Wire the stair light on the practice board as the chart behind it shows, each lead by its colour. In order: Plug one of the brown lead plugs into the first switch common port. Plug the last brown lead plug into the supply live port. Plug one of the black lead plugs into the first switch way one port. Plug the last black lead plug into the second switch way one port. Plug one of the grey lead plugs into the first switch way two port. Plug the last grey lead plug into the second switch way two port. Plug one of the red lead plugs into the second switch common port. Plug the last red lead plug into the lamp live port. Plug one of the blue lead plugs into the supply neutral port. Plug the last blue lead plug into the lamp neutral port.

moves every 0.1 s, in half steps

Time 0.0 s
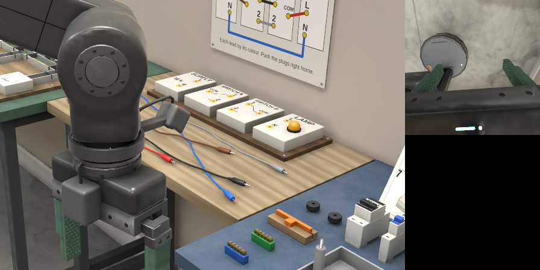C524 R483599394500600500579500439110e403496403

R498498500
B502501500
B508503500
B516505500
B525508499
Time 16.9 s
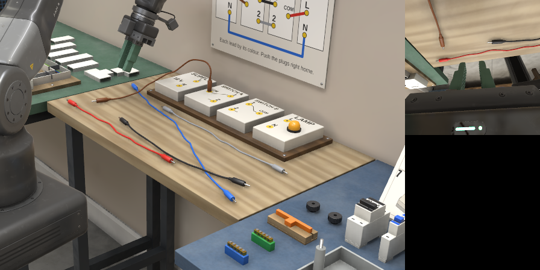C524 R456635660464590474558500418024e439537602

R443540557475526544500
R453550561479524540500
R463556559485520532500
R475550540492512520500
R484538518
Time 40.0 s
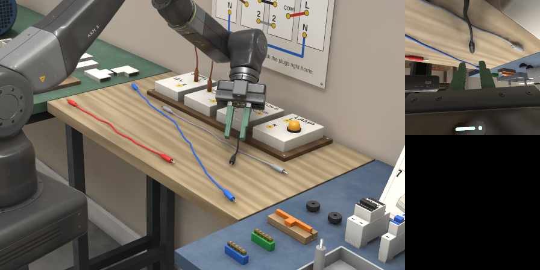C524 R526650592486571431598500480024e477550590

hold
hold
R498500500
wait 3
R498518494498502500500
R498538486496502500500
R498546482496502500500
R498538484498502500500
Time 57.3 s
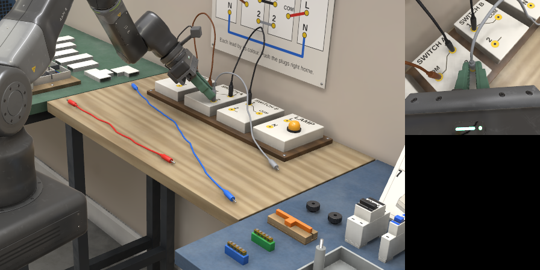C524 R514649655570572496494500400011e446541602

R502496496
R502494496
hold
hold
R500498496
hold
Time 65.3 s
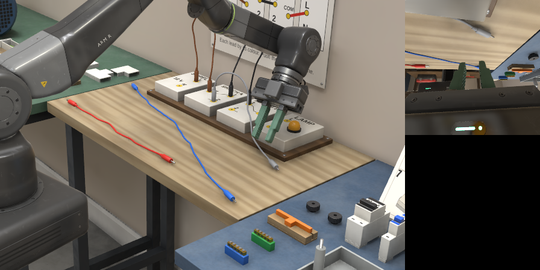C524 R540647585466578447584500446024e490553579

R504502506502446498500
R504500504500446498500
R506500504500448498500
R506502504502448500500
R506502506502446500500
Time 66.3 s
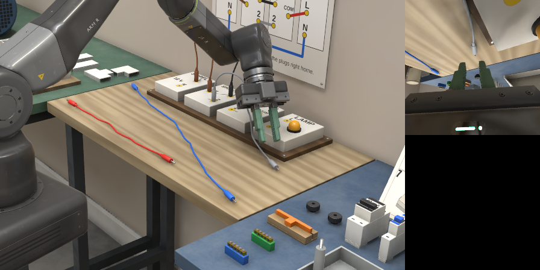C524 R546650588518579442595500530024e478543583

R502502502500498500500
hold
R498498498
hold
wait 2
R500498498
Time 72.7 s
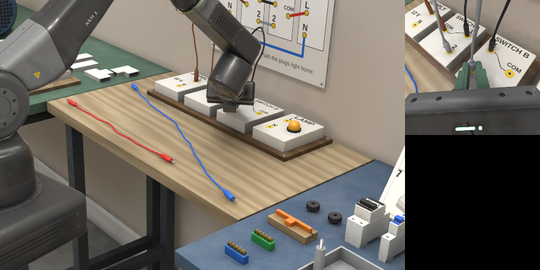C524 R526649642508559580600499490011e482532568

R498508500
R498502500
R498498500
R498496500
hold
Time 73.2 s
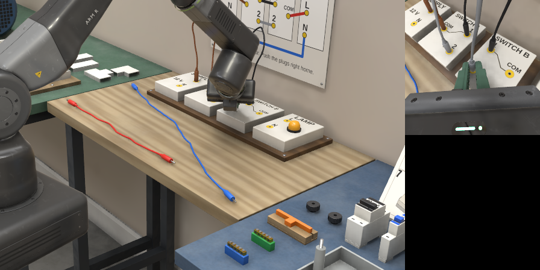C524 R526649642508562578600500490011e481531568

hold
R498496500500500500512
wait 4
R498500498
hold
hold
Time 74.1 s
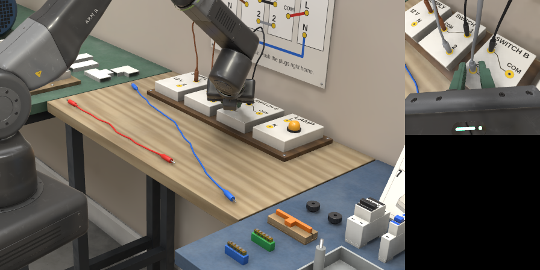C524 R526648642508562578600500490023e480531568

R494488486
R488474470
R471456456494502500500
R453446451486504502500
R447452461480506504500
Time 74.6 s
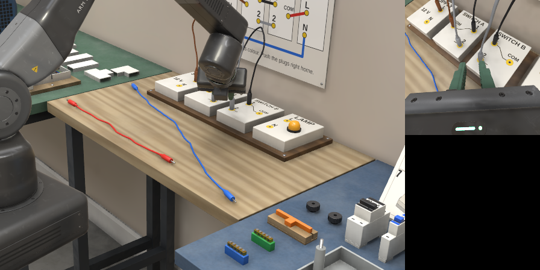C524 R519639632509567574599500488023e473521563

R454468475474508504500
R464478487472510504500
R470482492474510502500
R472484494476510502500
R472486496478510504500
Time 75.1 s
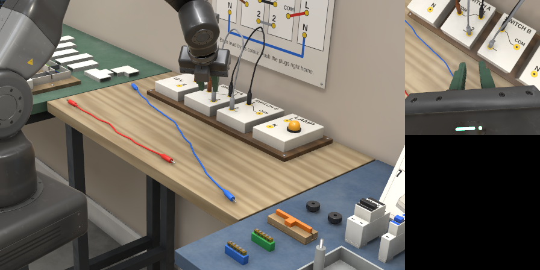C524 R510634629512582555598500480023e457512563

R470486496478510506500
R468488497476512506500
R464486499474514506500
R460486501470516508500
R452484501466522513500
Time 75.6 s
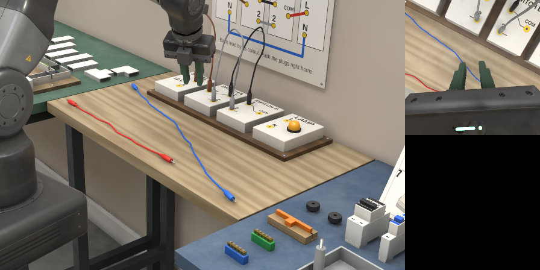C524 R500630629511594532595500467023e447509566

R444484503462526515500
R438484507460530517500
R434486509460532521500
R432488511464534523500
R432490513466536525500
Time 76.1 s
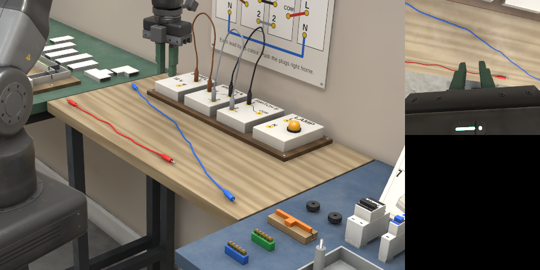C524 R485627631500600499583500444023e441511574

R432492515468538527500
R434494519472538528500
R434498519476540528500
R436500521478542528500
R438500521482544530500
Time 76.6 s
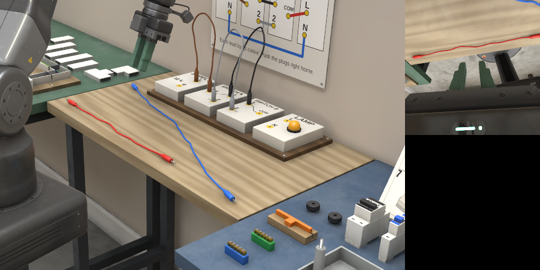C524 R466626638467592479554500416023e441519585

R438502523486544530500
R440504523488546528500
R442506525490548528500
R444510527494548528500
R444512527498548526500
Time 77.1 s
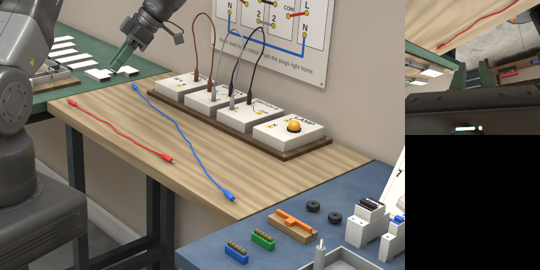C524 R450628645438578491513500401023e445524588

R446512527500550524500
R448512527502552522500
R452516527504552520500
R454518527506552518500
R456522527506552518500
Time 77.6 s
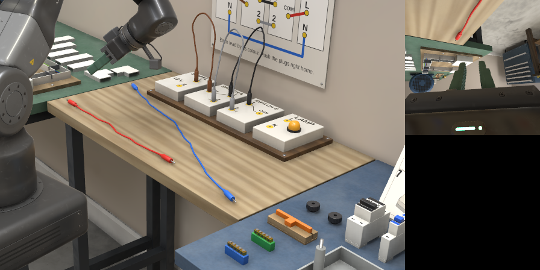C524 R436633652428564526467500406023e445523587

R456524529508552516500
R460528529508554512500
R462532529508552510500
R462546531508548508500
R465558533506540506500
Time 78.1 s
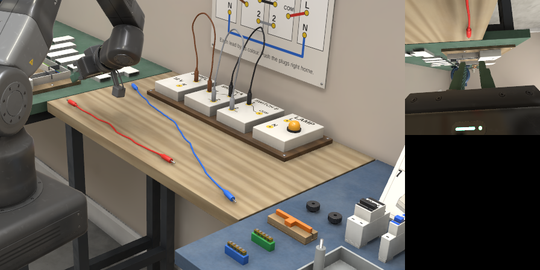C524 R425643661442554560428499431023e443524589

R474552526504524502500
R486538516
R496520506
hold
R500498496
hold
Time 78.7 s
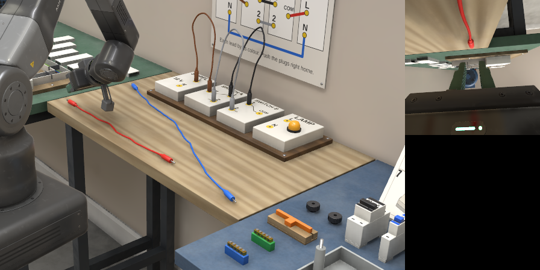C524 R423650665446553565423500436023e443530595

hold
hold
R496518504
R492538510502498502500
R490546512
R492540510500498500500
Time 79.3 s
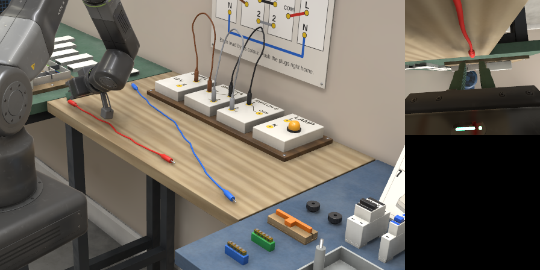C524 R421657667445552565424500435023e444536599

R492528504
R494516502
R498508500
hold
hold
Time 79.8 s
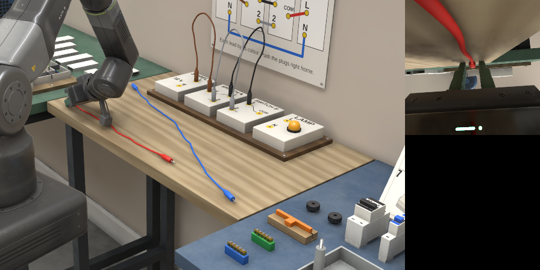C524 R420661668444552564424500435023e444540602

R500500498500500500477
hold
hold
hold
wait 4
R504480494
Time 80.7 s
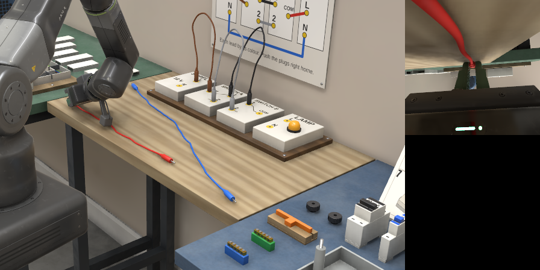C524 R420661668444553564424500435011e444540602

R512460486498498498500
R534442469494490492500
R557438457488482488500
R573446455482474482500
R579456459480468476500
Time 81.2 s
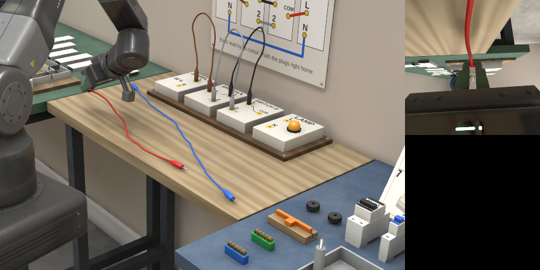C524 R434647659442564550435500424011e445527591

R585464461478464472500
R589466463477462468500
R593470464481462466500
R593472464483462466500
R593476466485460464500
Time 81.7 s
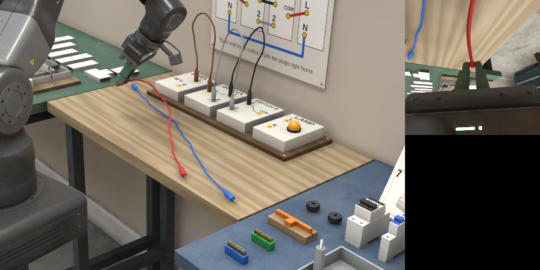C524 R458639650452586518465500406011e446522586

R592478469487460462500
R592480471491462462500
R592482471493462462500
R592486471495460462500
R592488473499460462500
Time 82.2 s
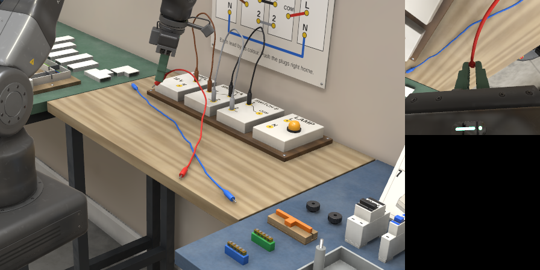C524 R482634643481598500501501400011e447521584

R592490475501460462500
R592490475503460462500
R592494477507460462500
R592496479511462462500
R592500479513462462500
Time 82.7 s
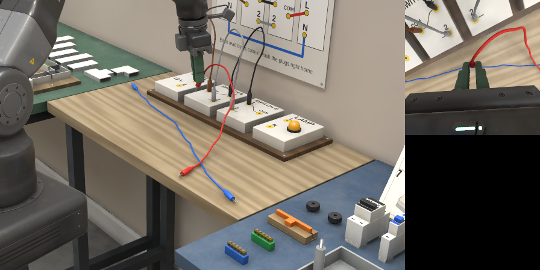C524 R507633637514599507536501407011e449518580

R592502481515460464500
R594506482517460466500
R596510486519462468500
R600520492520464472500
R598528498518470476500
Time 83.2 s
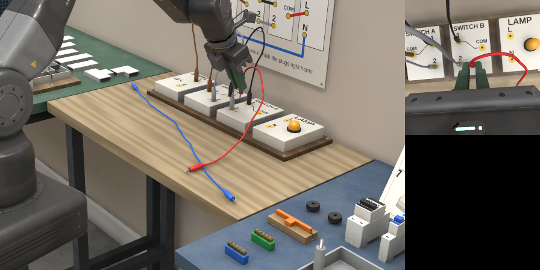C524 R533636634535588531566501425011e458519575

R578532505512482486500
R550534507506492494500
R524530506
R506520502
R498508500
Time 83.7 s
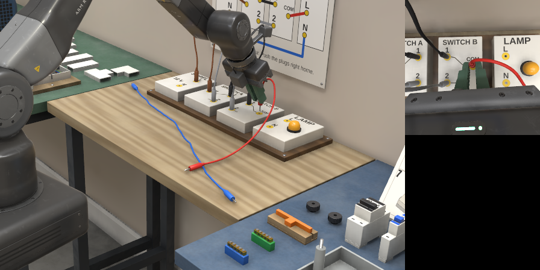C524 R543643636537585537570501429011e467527578

hold
hold
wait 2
R500502500
R500508500
R500512500
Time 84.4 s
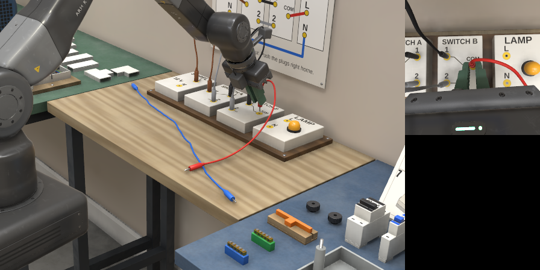C524 R543645636537586537570501429011e468528578

R500516500
R500520500
R498530498
R500540500
R498534498
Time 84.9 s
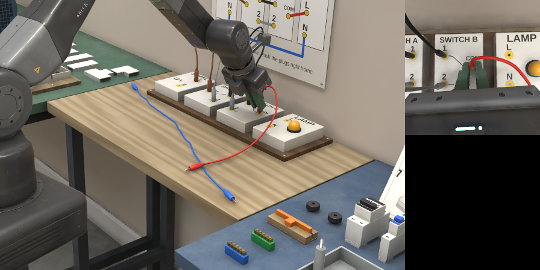C524 R543648636538585538570500429011e469530580

R498538498
hold
R498518498
R500506498
R500500498
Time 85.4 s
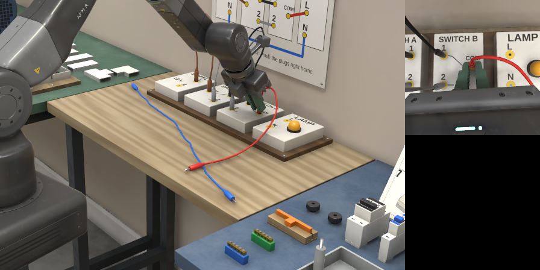C524 R543649636538585538570500429011e469531580

R498496498
hold
hold
R500494498500500500513
hold
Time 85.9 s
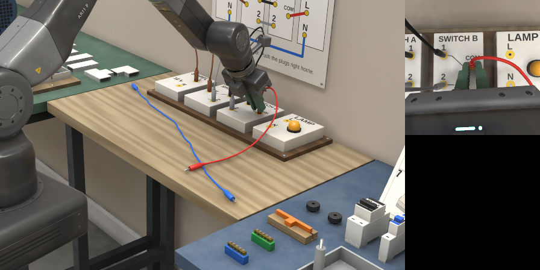C524 R543649636537585537570500429014e469531580

hold
R498498498
hold
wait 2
R490486492
R482470482
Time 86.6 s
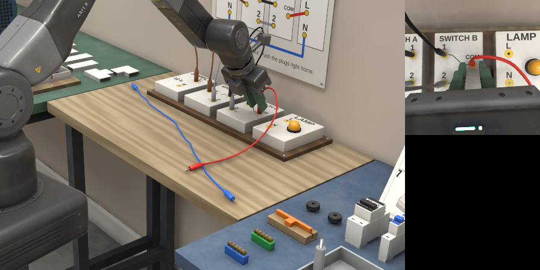C524 R542647635537585537570500429024e468529579

R465452463494502506500
R453446447486502514500
R451452443476502524500
R455466443467504535500
R457478441463506541500
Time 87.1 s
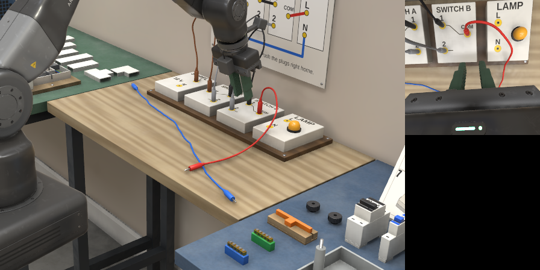C524 R532636623523595522568500427024e462519571

R455482437463506543500
R455488435463506543500
R457492433463504543500
R457498433463504545500
R459504433463506545500
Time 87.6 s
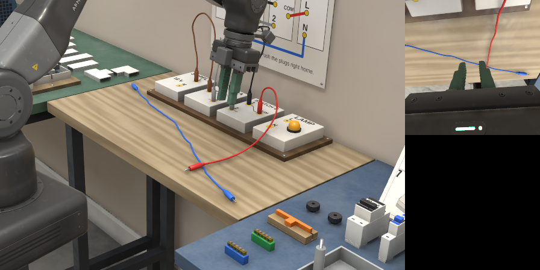C524 R519634604481597485564500423024e466522571

R461512433463506545500
R461516433465506545500
R463522433465506545500
R467530435467504543500
R471544442471504540500
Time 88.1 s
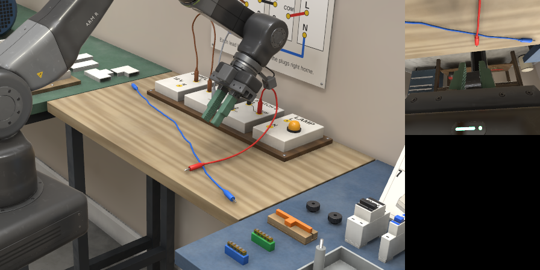C524 R510640587445573459560500420024e479536576

R473552450475504534500
R481550466484502520500
R488538482494500508500
R494520494
R496506498
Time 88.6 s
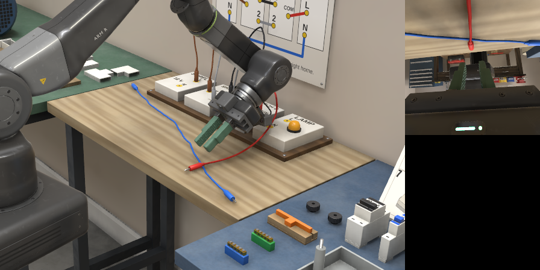C524 R507650581436560453559500419024e486548579

hold
hold
R490516498500500498500
R482532496
R482536494502500498500
